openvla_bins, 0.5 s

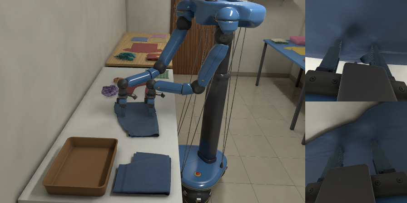R -210 81 1868, -2 89 45, -4 -45 89, 58. L -16 80 1877, -3 89 45, -4 -45 89, 59. Base. Camera 950, 2 -89 -45

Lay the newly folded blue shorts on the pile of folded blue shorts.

128 135 131 128 128 128 158 127 135 131 129 129 126 126 128 128 128
